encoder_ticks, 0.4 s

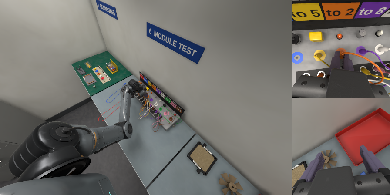R joints -6 -3 20 133 16 -77 -14, 453 -431 223, 68 -30 -67, -41 -91 0, 94. L joints 27 0 56 79 -52 -83 -18, 555 478 71, 48 -13 -87, -26 -96 0, 11. Torso joints 478. Base. Head 50 55. Camera 206 56 801, 37 45 -82, 77 -64 0
1976,2009,2277,3560,2231,1167,1886,94,2357,2053,2684,2953,1460,1109,1844,11,478,0,0,2048,2622,2671

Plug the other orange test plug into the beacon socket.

1976,2008,2278,3560,2231,1167,1885,94,2342,2055,2676,2947,1467,1128,1842,0,478,0,0,2048,2622,2671
